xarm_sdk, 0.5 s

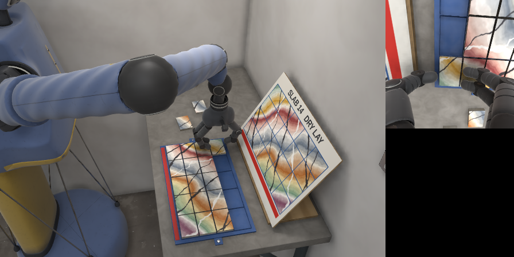R 709 -175 869, 0 1 -100, -100 -8 0, 49, tips 0 -36 159, 15 36 161, -15 35 160. Base. Camera 539 -1137 1810, 6 74 -66, 100 -10 -1
arm.set_servo_cartesian([709.1, -174.8, 868.5, 179.8, 0.5, -85.5])
arm.set_gripper_position(276)
arm.move_thumb(0.0, -36.4, 159.1)
arm.move_index(15.2, 36.3, 161.3)
arm.move_middle(-15.2, 34.7, 160.3)
base.move(0.0, 0.0, 0.0)

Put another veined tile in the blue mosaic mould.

arm.set_servo_cartesian([699.3, -90.9, 892.3, 180.2, 0.3, -77.8])
arm.move_thumb(0.0, -36.6, 159.1)
arm.move_index(15.2, 34.6, 160.2)
arm.move_middle(-15.2, 34.4, 160.8)
